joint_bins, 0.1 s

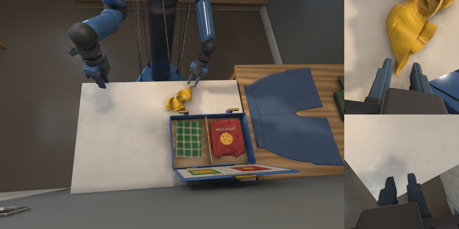R joints 11 -10 134 2 -113 -85, 381 -267 272, 21 0 -98, 95 -25 20, 20. L joints 9 -37 102 31 -42 -58, 264 167 36, 47 -27 -84, -50 -86 0, 30. Torso joints 821. Base. Camera 751 -47 947, -31 9 -95, 6 100 7

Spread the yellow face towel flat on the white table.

128 128 128 128 128 128 54 127 130 123 134 133 124 83 128 128 128 128
